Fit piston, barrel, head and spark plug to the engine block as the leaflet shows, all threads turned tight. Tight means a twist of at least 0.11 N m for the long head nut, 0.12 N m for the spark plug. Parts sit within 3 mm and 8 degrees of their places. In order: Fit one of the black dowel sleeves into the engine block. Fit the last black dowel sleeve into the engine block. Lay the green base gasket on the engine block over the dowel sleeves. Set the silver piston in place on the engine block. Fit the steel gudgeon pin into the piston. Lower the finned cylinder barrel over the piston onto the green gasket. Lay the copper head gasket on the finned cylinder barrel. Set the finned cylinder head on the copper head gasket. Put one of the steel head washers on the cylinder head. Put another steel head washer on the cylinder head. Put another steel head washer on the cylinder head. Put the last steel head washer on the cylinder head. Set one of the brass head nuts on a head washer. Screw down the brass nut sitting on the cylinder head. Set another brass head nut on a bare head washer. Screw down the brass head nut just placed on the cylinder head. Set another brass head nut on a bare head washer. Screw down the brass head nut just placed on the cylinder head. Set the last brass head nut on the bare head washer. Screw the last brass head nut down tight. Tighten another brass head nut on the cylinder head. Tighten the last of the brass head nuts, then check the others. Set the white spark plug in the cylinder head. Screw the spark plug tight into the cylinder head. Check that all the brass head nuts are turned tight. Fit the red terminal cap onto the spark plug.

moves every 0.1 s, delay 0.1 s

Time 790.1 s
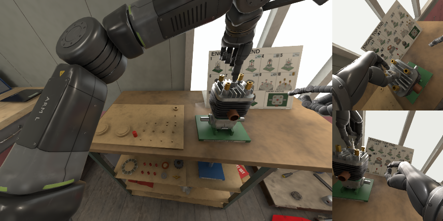C539 R591555306468582547530462587000t533578594i529610621m505540564r490538559l478537555e624519188 L551536334500600501450501414011t517472624i515436625m506456574r490459566l479461560e460508311 E525530

L525500474
L535500495
L529500513
L498498527t501501500i500503500
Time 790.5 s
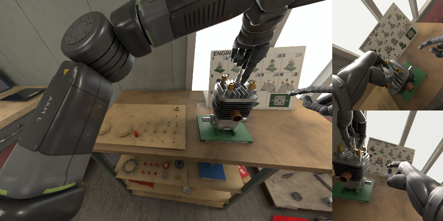C539 R591555306468582547530462587000t533578594i529610621m505540564r490538559l478537555e624519187 L561536332500600500449500414011t514471624i515434625m506456574r490459566l479461560e471508308 E525530

L471498524i500501500e476503509
L462498504e466498508
L470499484t492500500e473495503
L497499473t490498499e499494496
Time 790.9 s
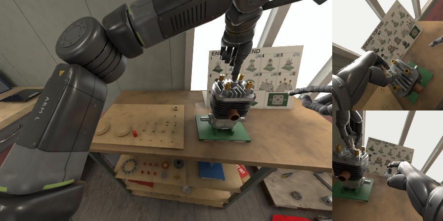C539 R591555306468582547530462587000t533578594i529610621m505540564r490538559l478537555e623519188 L552536335500600501449500414012t519473625i515436625m506456574r490459566l479461560e463509311 E525530

L524500474t498499500e526496491
L534500494e535500491
L529500513e528505495
L498498528e501506504
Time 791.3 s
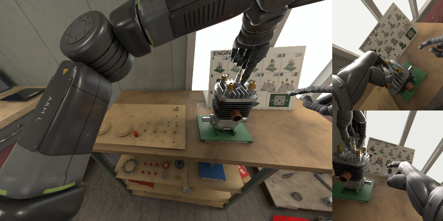C539 R591555306468582547530462587000t533578594i529610621m505540564r490538559l478537555e624519187 L560536330500600500449500414011t514471624i515434626m506456574r490459566l479461560e468507308 E525530

L471499525e477506511
L462498504e466500509
L469500484e474497504
L496499474t488498499e499494496
